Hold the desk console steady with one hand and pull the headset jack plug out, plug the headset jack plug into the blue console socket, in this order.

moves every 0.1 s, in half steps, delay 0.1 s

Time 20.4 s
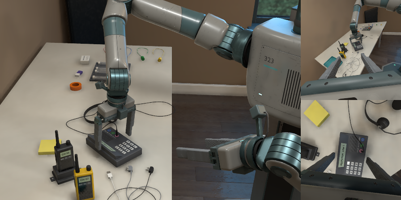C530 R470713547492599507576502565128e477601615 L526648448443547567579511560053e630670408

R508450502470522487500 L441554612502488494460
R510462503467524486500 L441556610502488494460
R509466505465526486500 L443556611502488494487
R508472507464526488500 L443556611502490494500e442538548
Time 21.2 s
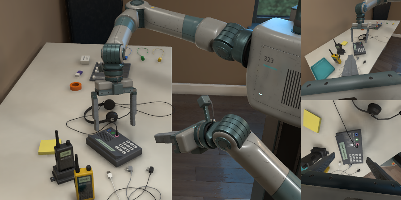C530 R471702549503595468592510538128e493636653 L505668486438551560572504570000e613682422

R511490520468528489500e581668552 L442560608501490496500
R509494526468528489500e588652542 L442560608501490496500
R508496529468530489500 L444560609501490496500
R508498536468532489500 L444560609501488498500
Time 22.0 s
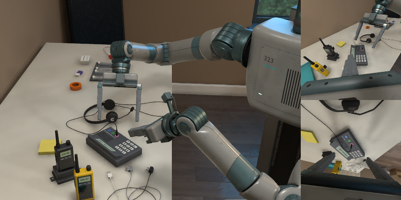C530 R473701560496576435600505500128e526682665 L484689522434553553563501577000e594694449

R506512552470532495500 L445564605
R504512549474530497500 L452556592500494500500
R504510543478526498500 L459546576
R503506534486518498500 L472534552
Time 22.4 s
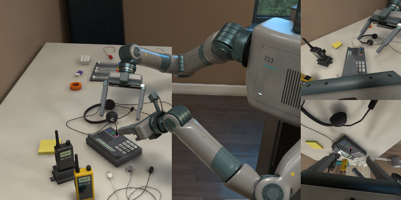C530 R474704568486565425598501482128e545695665 L475699538433553551560500580000e588697463

R502504523492510500500 L482522534
R502502513 L493510519
R502500507498502499500
L501500502
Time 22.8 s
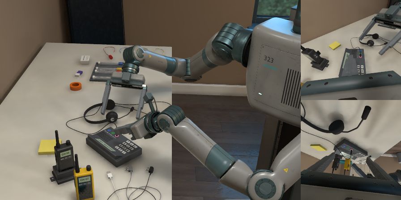C530 R474704571482562423598500478128e551698665 L473702543432553551560500580000e586698467

hold
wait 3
R502498499
R503498497 L504496499
hold
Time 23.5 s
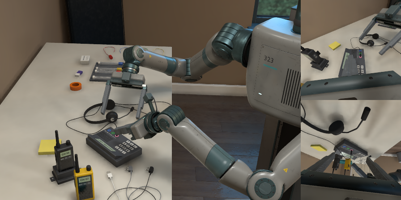C530 R474704571482562423597500478128e551698665 L473703543432553551560500580000e586698467

L504496499
L504496499
hold
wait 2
R502508486500500500460 L494512505
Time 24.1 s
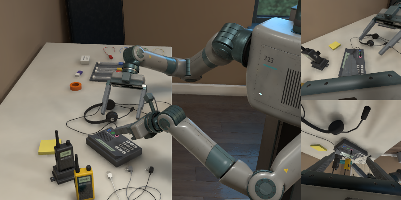C530 R474704571482562423597500478128e551698664 L473702543432553551560500580000e586698467

R498518470500500500460 L486528511
R494530455499500502460 L479546517
R492536448499500502460 L475554520
R494536448500500500460 L479552517
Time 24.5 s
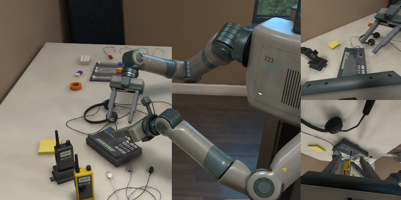C530 R473709565482561423597500478047e549700662 L470709545432553551560500580000e586699470

R494530455500500500473 L486546513
R495522465 L492540506
R497516474 L499532504
R499512483 L501522502
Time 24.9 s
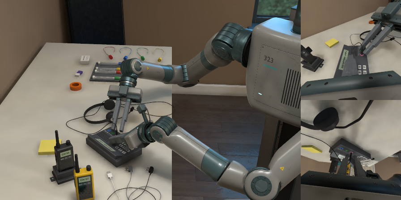C530 R471714558483562423597500478020e546703659 L467716547432553551560500580000e586701473

R499508487 L502512501
L502514499
hold
L502514499499500498500
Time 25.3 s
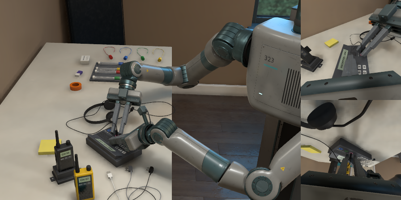C530 R471715557482561423597500478020e545703658 L467716547432552551560500580000e587701474

L503514497
hold
hold
R502498501500500500480
hold
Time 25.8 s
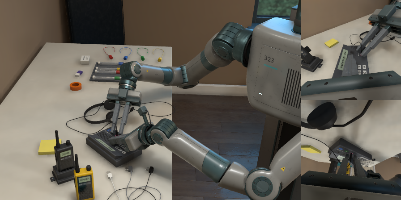C530 R471715557482561423597500478019e545703658 L467716547431551552560500580000e587702474

R502498501
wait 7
R502490501
R502482501
R502472501
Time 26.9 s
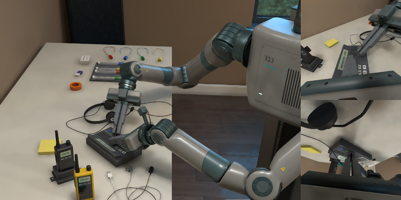C530 R471715557483562423597500478005e545703658 L467716547431551552560500580000e587702474

R502466501 L503514497
R502466501
R502476501
hold
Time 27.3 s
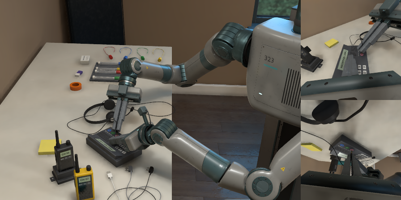C530 R471710557482562423597500478005e543701659 L467716547431551552560500580000e587702474

hold
hold
hold
R490494512
R478490525
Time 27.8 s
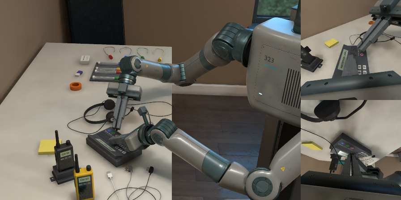C530 R471709557483561423597500478005e542701659 L467716547431551552560500580000e587702474

R466492538
R462496543
R466506538
R475512528
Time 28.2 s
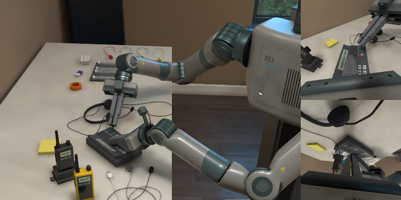C530 R466708563483561423598500478005e541699660 L467716547431551552560500580000e587702474

R487514515
R496510507
hold
hold
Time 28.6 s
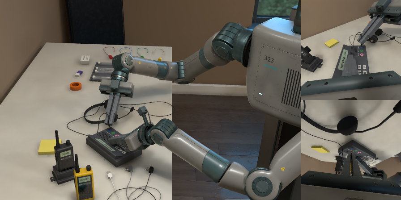C530 R463710566483561423598500478005e542699660 L467716547431551552560500580000e587702474

hold
R502502501
R502506501
R502510501
R501512498
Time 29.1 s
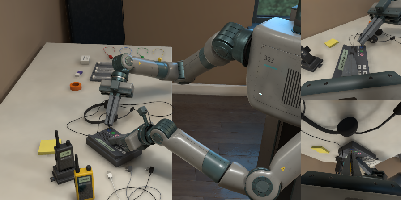C530 R463711566483561423597500478005e542700660 L467716547431551552560500580000e587702474

R501516498
R502520499
R502524501
R502526501
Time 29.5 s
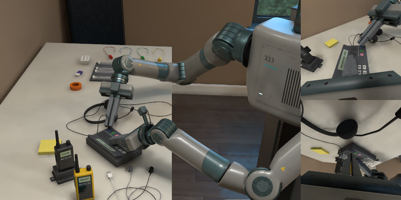C530 R463714566482561423597500478005e543701659 L467716547431551552560500580000e587701474

R502524501
hold
R502506499
R502498499
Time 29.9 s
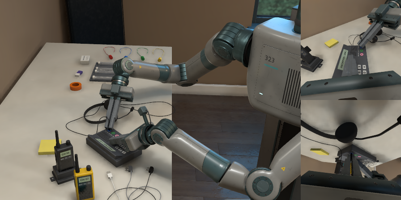C530 R463715566482560422597500478005e544701659 L468716547431551552560500580000e587701474

hold
R502496499
hold
hold
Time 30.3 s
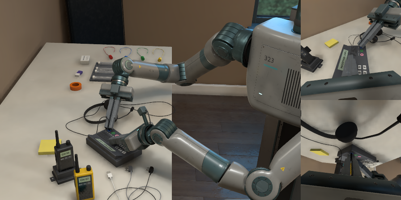C530 R463715566482562423597500478005e543701659 L467716547431551552560500580000e587702474

R502498499500500500521 L503508497
L503502497
R502500501 L503500497
hold
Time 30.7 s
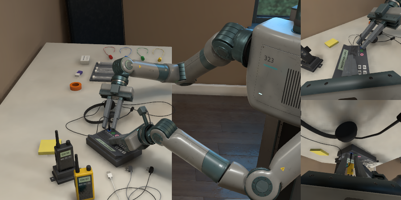C530 R463715565482562423597500478026e543701659 L467716547432552551560500580000e586701473

hold
hold
hold
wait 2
R506482516 L521472485500500500530
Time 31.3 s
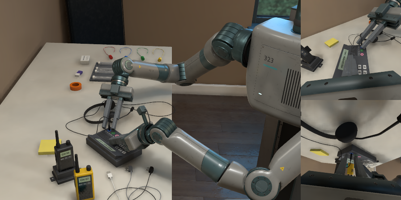C530 R463715566483562423597500478026e543701659 L467716547432553551560500580000e586701473

R511466532 L542446470
R516448544503498503500 L566428451
R523438542508494502500 L584430439
R523438529515488504500 L598440428
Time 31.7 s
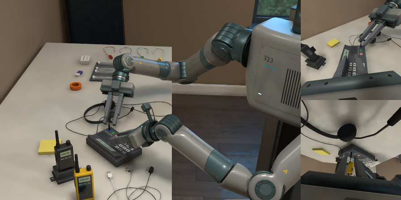C530 R464710571482562424598501478026e545697663 L474709541432553551560500580030e591701465

R521440514519484506500 L601448425e560512424
R518450501521482506500 L592458433
R517458492518484503500 L578468446
R511472491 L552480465
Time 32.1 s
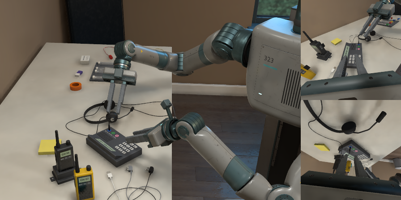C530 R468701573487569429599505487026e538688667 L490700530432553551560500580030e600703453

R506486495506494502500 L528490483
R504494499502498501500
hold
hold
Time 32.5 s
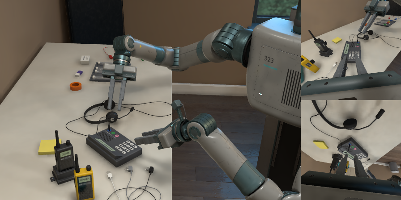C530 R468698572489572432599506490026e535686667 L494699527432553551560500580030e602704451

hold
R503500482502492501540
R504502464506484500540
R505504445513474499540
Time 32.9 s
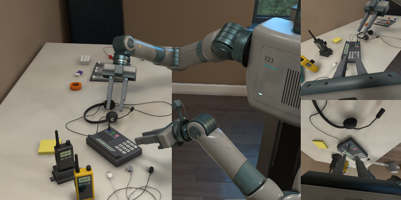C530 R469698570491573432600506494067e532685667 L494699526432553551560500580030e602703451

R505506439518468501540
R507506440524466505540
R508506444525466507521
R508508452526466510500
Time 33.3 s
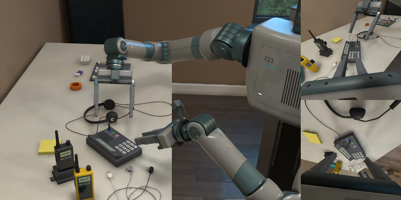C530 R469700560502581441599507514128e516673664 L494699526432553551560500580030e602703451

R506508458528468512500
R504508464530470513500
R505506468531472515500
R503506474533472516500
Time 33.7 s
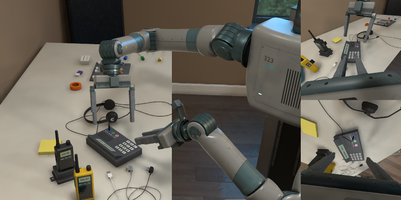C530 R470702553506590456594510533128e501654658 L494699526432553551560500580030e602704451

R504506478533474516500
R503504484533476514500
R502504486533476514500e436312404
R503504488535476514500e444334390
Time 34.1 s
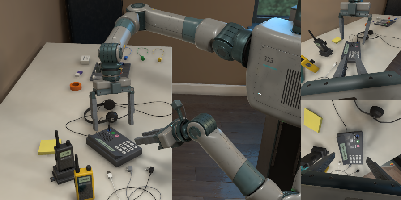C530 R470703550503597476587509549128e488623647 L494699526432553551560500580030e602704451

R503504488535478514500
R505502489535478514500
R503502490535480514500
R504502493532482513500
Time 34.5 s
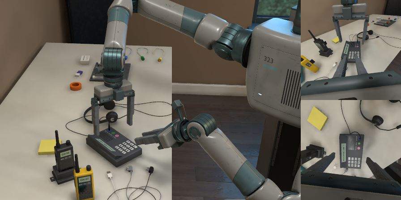C530 R470704548496600497579505561128e481601627 L494699526432553551560500580030e602704451

R504500495526484512500
R503500497519488507500
R502498499
R502498501506498502500
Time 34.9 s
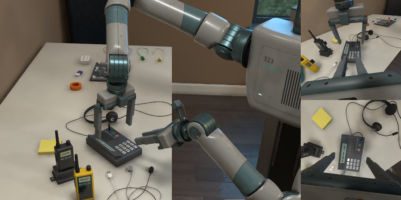C530 R470705547491599509574501567128e479594614 L494699526432553551560500580030e602704451

hold
hold
hold
R504516499
R504538499
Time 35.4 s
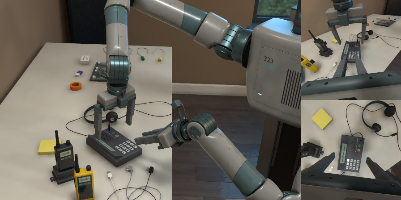C530 R470705547491599510574500567128e479594613 L494699526432553551560500580030e602704451

R504558499
R502566499
R502564501
R502558501
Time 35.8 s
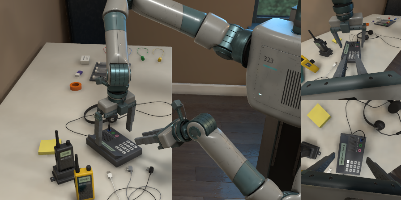C530 R470714547491599511574500567128e476598608 L494699526432553551560500580030e602704451

R502544501
R504530501
R502516501
hold
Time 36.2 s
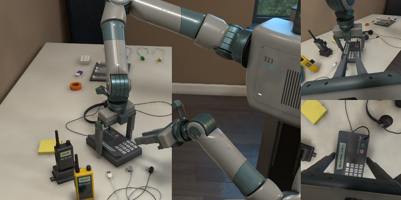C530 R470722547491599510574500567128e474601605 L494699526432553551560500580030e602704451

hold
hold
R504498499500500500472
hold
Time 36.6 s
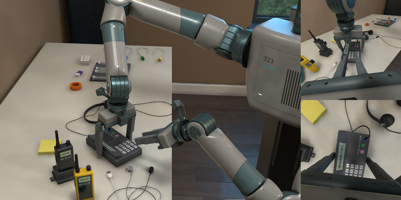C530 R470723547491599510574500567123e474601605 L494699526432553551560500580030e602704451

hold
hold
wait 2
R493498508500496500500
R482498520500492500500
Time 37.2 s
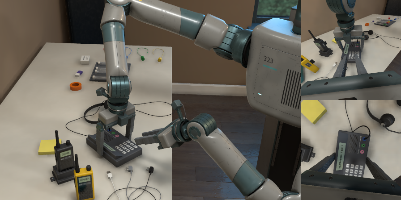C530 R470723547491599510574500568120e474601605 L494699526432553551560500580030e602704451

R462498531500488500500
R447498541500484500500
R434498548500484500500e509520555 L502498501
R425496551500484500500e511522557
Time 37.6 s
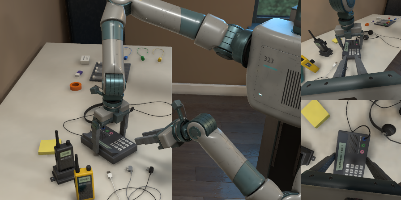C530 R462723553490599509568500573120e476603613 L494699526432553551560500580030e602704451

R420496552500484500500e511524555
R418498551499486502500
R418496551500488500500
R418496551500490500500
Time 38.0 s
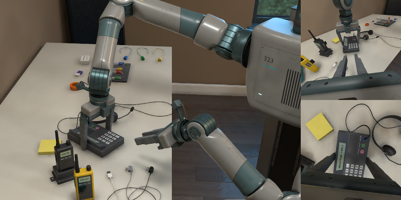C530 R448723561489599508561500579120e478606622 L494699526432553551560500580030e602704451

R418496553
R420498554499496502500
R420496554
R421496556
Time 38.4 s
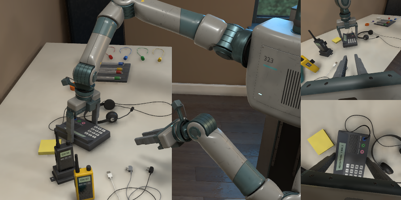C530 R434723570489599508559500581120e479609626 L494699526432553551560500580030e602704451

R423496559501504502500
R426496562501508502500
R429496567501512502500
R433496572501516502500e500522508
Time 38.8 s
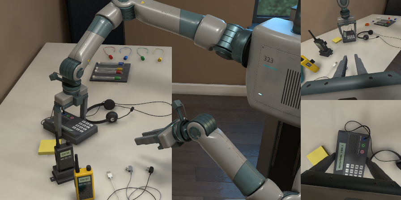C530 R421723580489599508561500579120e479612628 L494699526432553551560500580030e602704451

R438496576501522502500
R446496580501528502500
R456496579502534501500
R468496576501536502500
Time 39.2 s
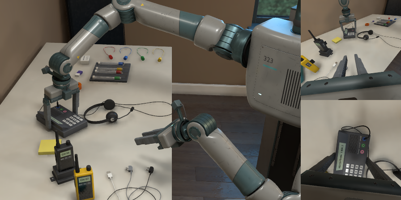C530 R411723593491599509572500569120e479615630 L494699526432553551560500580030e602704450

R477498571501536502500
R487496567502536501500
R492496564502536501500
R499496560502538501500
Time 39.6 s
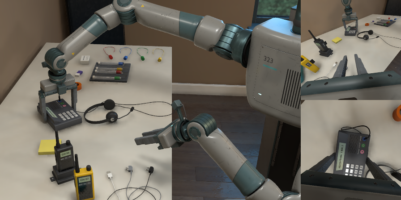C530 R408723604493599511585500553120e480617632 L494699526432553551560500580030e602704450

R504496557502536501500
R509496555502536501500
R511496549501534502500
R512496543502530501500
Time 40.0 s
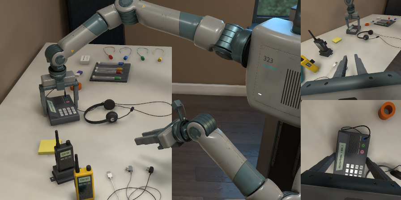C530 R408723613495599512594500534120e482619636 L494699526432553551560500580030e602704450

R513496535502526501500
R511496526502520501500
R511496520502516501500
R509496513502510501500
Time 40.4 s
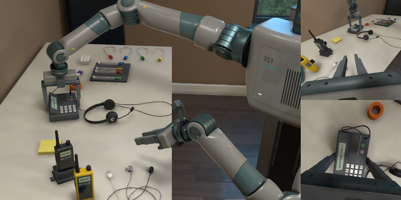C530 R410723618497599513598500522120e484620639 L494699526432553551560500580030e602704450

hold
hold
hold
R503496503502500501510
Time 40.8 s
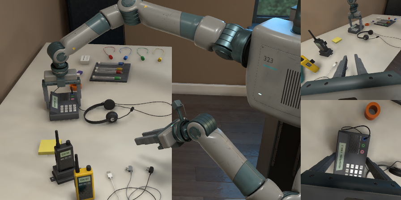C530 R410723619497599513598500519120e484620640 L494699526432553551560500580030e602704450

hold
hold
hold
hold
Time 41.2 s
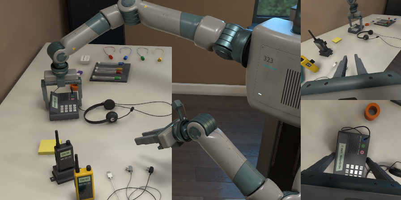C530 R410723619497599514598500519128e484620640 L494699526432553551560500580030e602704450

hold
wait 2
R506494500
hold
hold
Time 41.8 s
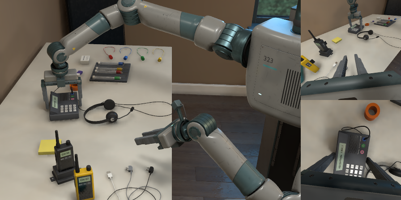C530 R410723619497599514598500519128e484620640 L494699526432553551560500580030e602704450

hold
hold
R504470501e506500508
R504442501e513506520
R509408498e523512536
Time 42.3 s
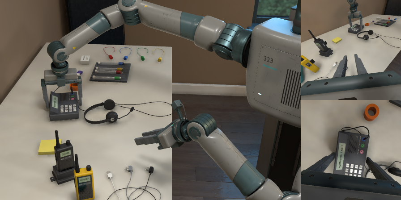C530 R410719619497599514598500519128e485620642 L494699526432553551560500580030e603704450

R518388497e528518541
R532376491e528548548
R547376489
R553388490
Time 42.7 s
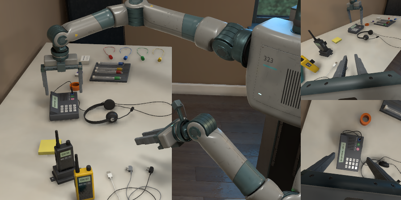C530 R414700617497599513598501520128e490629650 L494699526432553551560500580030e603704450

R548402491
R540426493
R528446496
R519468499
